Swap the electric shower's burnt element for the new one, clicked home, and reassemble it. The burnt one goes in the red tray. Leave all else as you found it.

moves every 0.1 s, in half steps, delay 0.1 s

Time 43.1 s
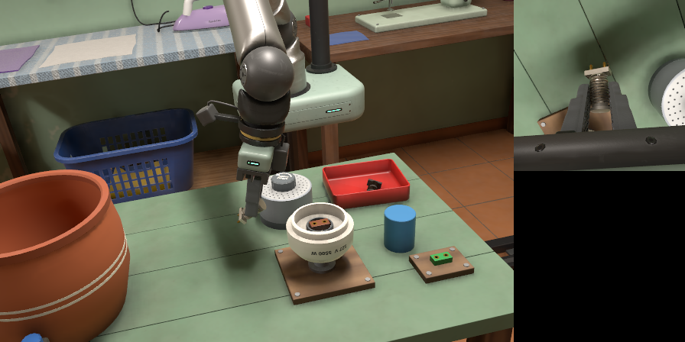C527 R488615432485599503523501597019e485515509

R547466480473574458500
R546466476469574461500
R544468474464572465500
R540466473460570470500
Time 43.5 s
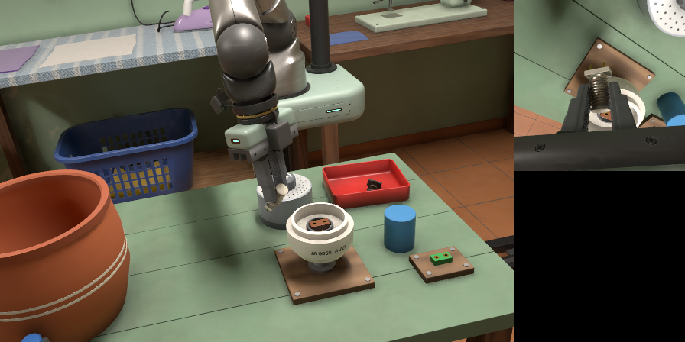C527 R499608427515598484571501570019e481508517

R536470475460566480500
R531476478461560487500
R529482480465552491500
R523492483473542494500
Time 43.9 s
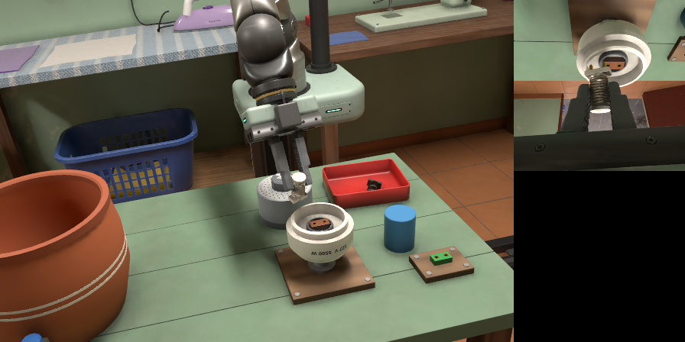C527 R507602422514584448596500526019e490499525

R522502485478534499500
R520506487480528501500
R516512490484520500500
R505524495492512501500
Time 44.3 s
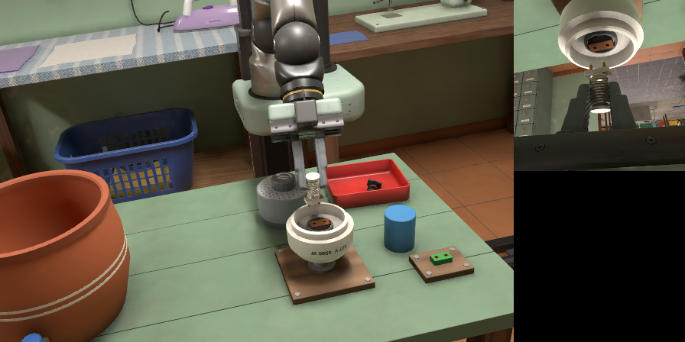C527 R512601419500573432600500499019e512498526

R500522498
R502510500
hold
R500500500500500500500
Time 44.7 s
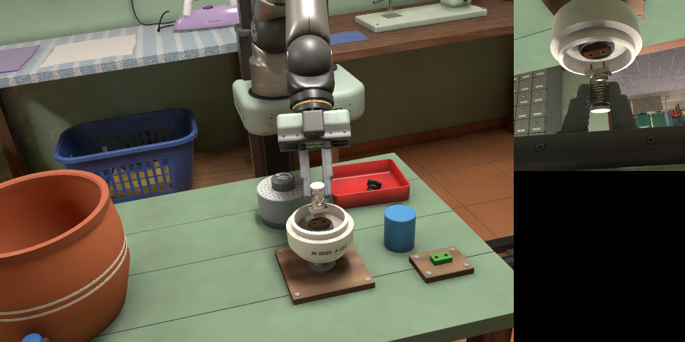C527 R513605418496570429600500494019e518500524

hold
R500504500
R500510500
R500512498
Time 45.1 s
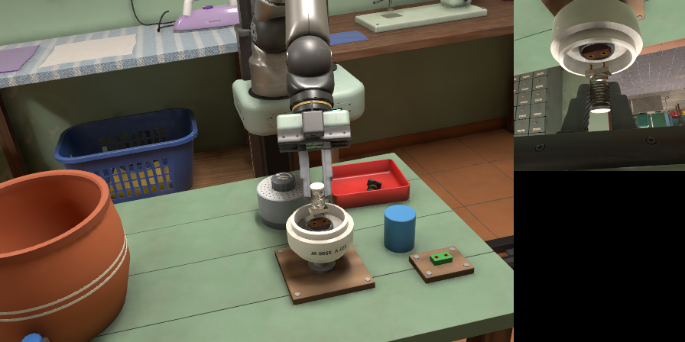C527 R513605418496570429600500494019e519500524

R500512498
R500512500
R500510502
R500510500
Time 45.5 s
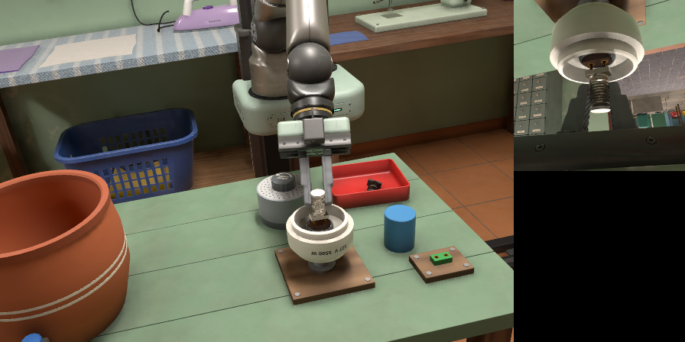C527 R513608418496570429600500494019e519501523

R500510500
R500506500
hold
hold
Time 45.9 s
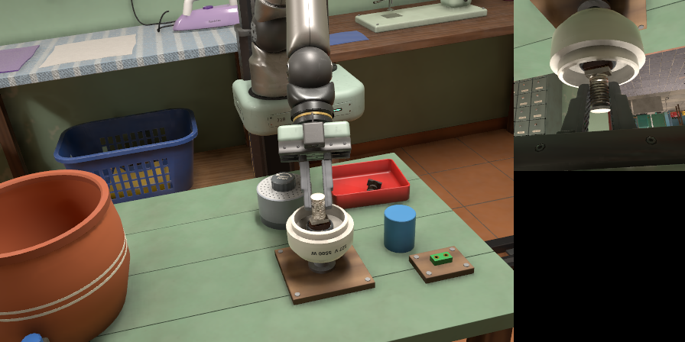C527 R513610418496570429600500494019e519502522

R500506500
R500510500
R500514500
R500518500
R500520500
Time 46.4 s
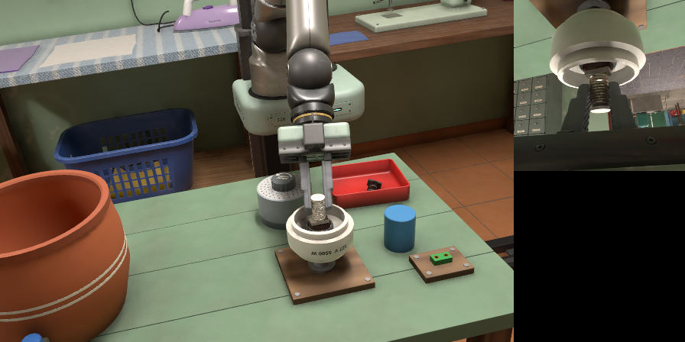C527 R513610418496569428600500494019e519503521

R500524500
R500524500
R500526500
hold
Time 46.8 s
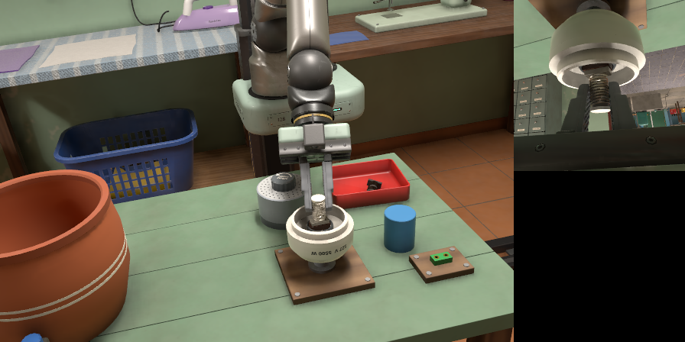C527 R513610418496569427600500494019e519503521

hold
R500516500
R500508500
R500502500
R500500500
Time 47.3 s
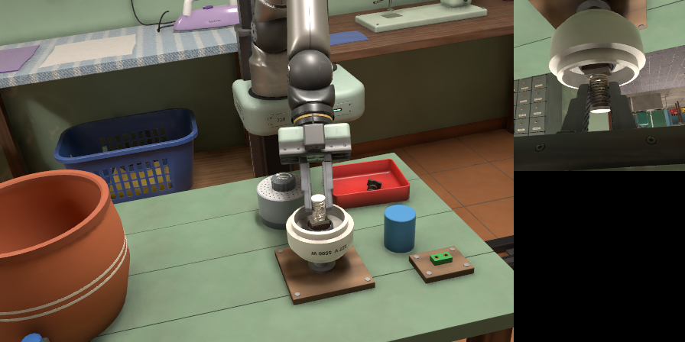C527 R513610418496569428600500494019e519503521

R500498500
hold
hold
R500498500502498500517
hold
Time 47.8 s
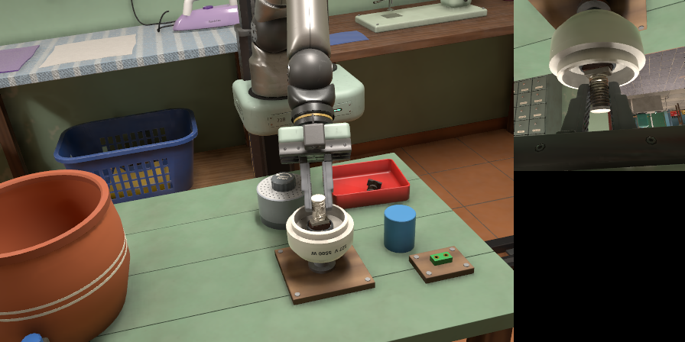C527 R513610418496570428600500494019e519503521

hold
hold
R499494504
R501480510
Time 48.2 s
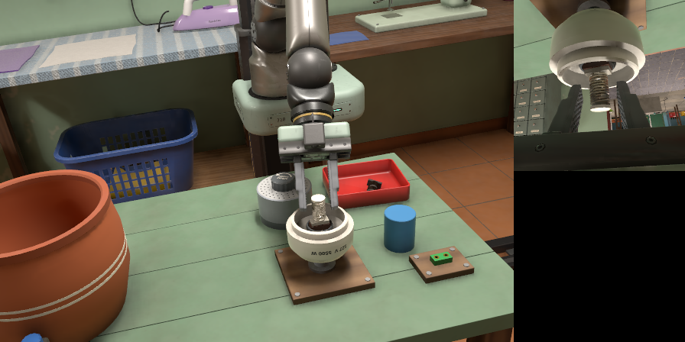C527 R513610418496570429600500494036e518502521

R507462519506492499538
R518444529514478500500
R530444532522464501500
R551460529528450504500e412484520
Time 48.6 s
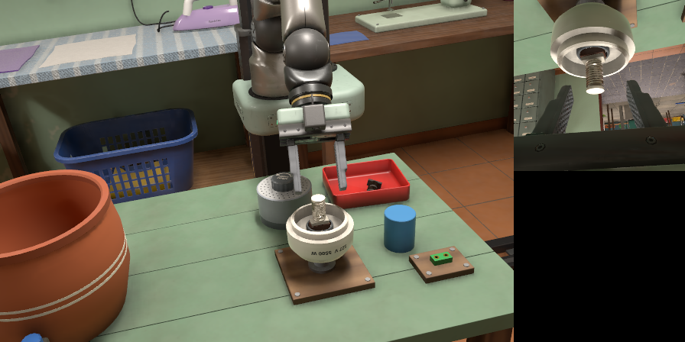C527 R515602422501574432600500502072e512497528

R562478523531442506500e434504497
R572496520535436511500
R574510516534434515500
R575522512534434519500
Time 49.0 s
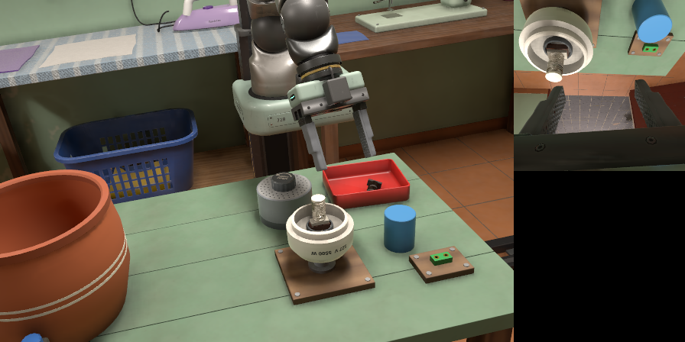C527 R527596428520588456590501543074e498496528

R567532511529434524500
R559544510526434528500
R547552509522436529500
R532562504516442530500
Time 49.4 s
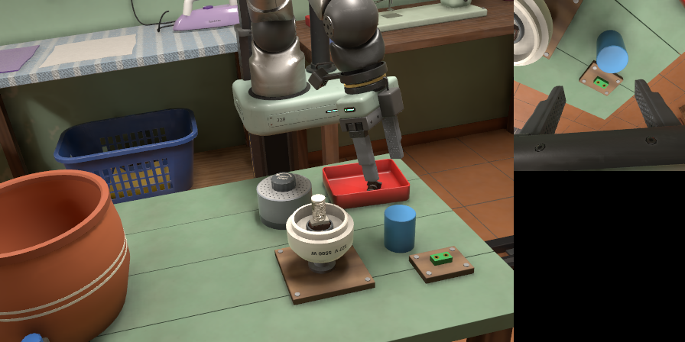C527 R542603431517598488558500582074e502507514

R520564505511452526500
R510552503506472515500
R502534500501490506500
R500516500
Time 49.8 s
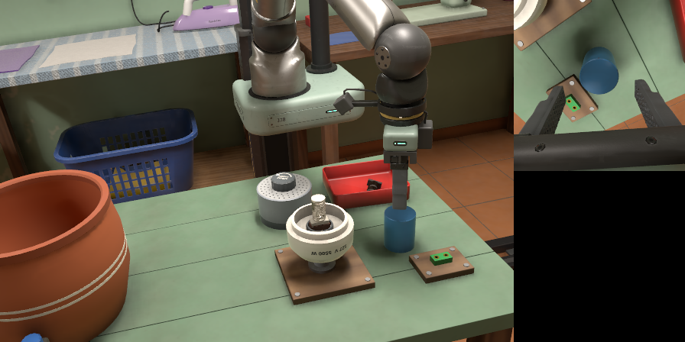C527 R547616432501600500526500597074e510518505

R500504500
hold
hold
R500512500
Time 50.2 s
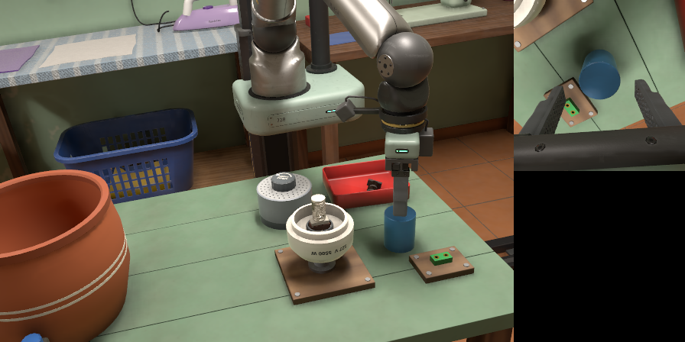C527 R547618432500600500525500597074e511519504

R500526500
R500542500
R500550500
R500542500
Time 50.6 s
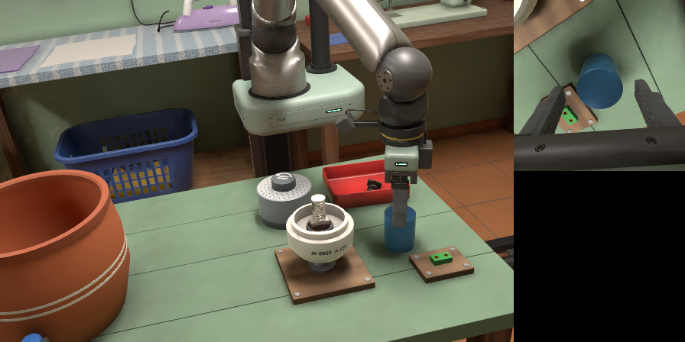C527 R547625432500600500525500597074e511521502

R500528500
R500512500
hold
R500500500
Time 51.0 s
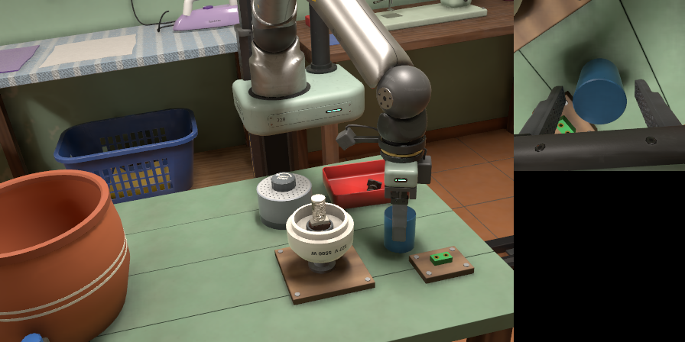C527 R547630432500600500525500597074e512524500

R500500500502500500460
R500500500502500500460
R500500500500500500472
hold
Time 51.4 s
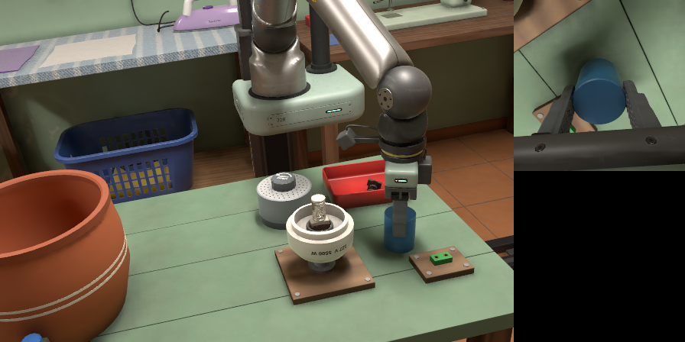C527 R547630432500600500525500597049e512524500

hold
hold
R500486500
R498466498
R483436494500498500500
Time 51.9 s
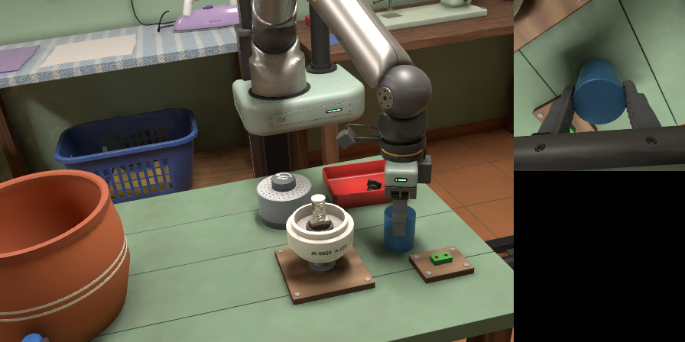C527 R547629432500600500525500597049e511523501

R463414487500494500500
R444402480500492498500
R433402475500492498500
R425402474500492500500
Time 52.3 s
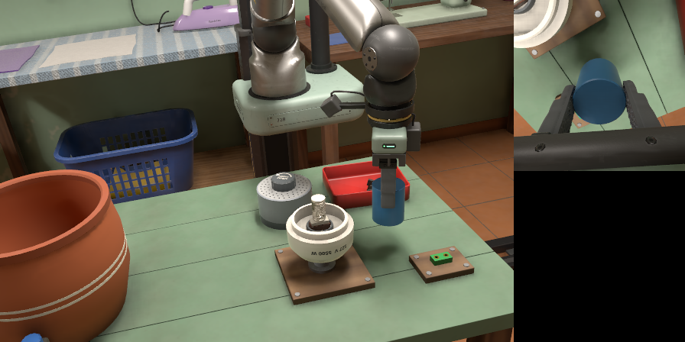C527 R540611429500600500521500598049e506517505

R423406473500492502500
R421418471502492502500
R421438471502492500500
R437482477500494500500
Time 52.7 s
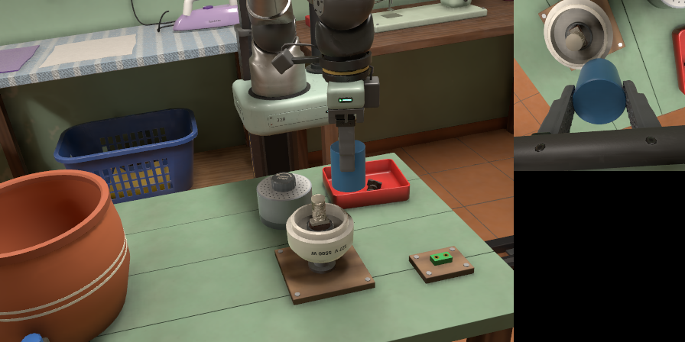C527 R523591422500600500515500599049e499514508

R458530484500494500500
R479570491
R492588497
R498572500
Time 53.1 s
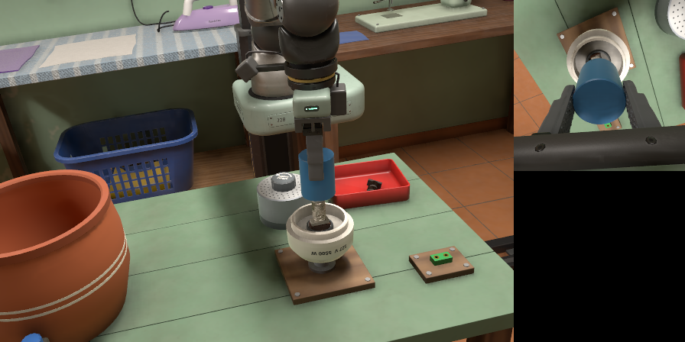C527 R513595418500600501511499599049e495518505

R500548500
R500530500
R500520500
R500510500
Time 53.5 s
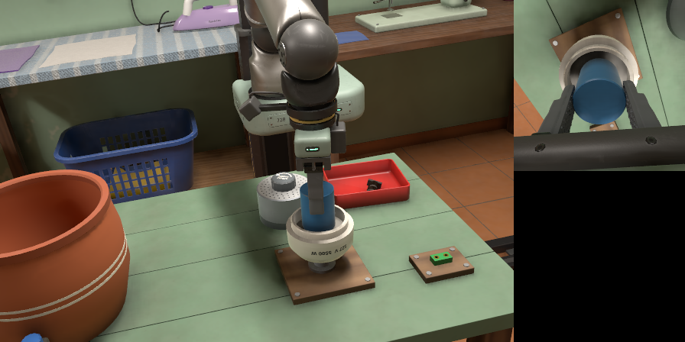C527 R513607418500600501511499599049e494521502

hold
hold
R500500500500500500513
hold
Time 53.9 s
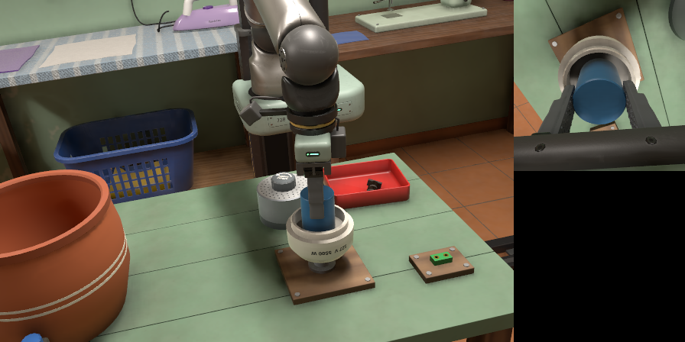C527 R513609418500600501511499599049e494522502

hold
hold
R500492500
R500478500
R500452500500494500506
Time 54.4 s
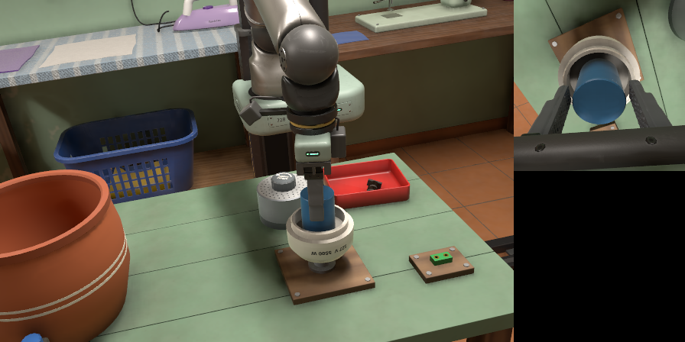C527 R513608418500600501511499599062e494521502

R500422502500484500500
R496414518500472500500
R490432541500456500500
R483466564500444500500e466446556
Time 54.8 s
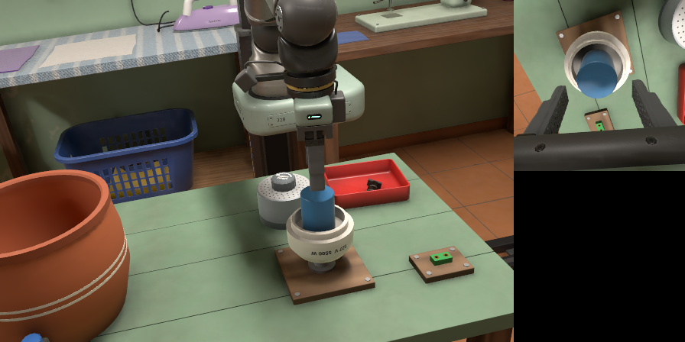C527 R512594420500600501499499600068e494516506

R479500582500438500500
R478526590500434500500
R478540590500434500500
R478546586502434500500
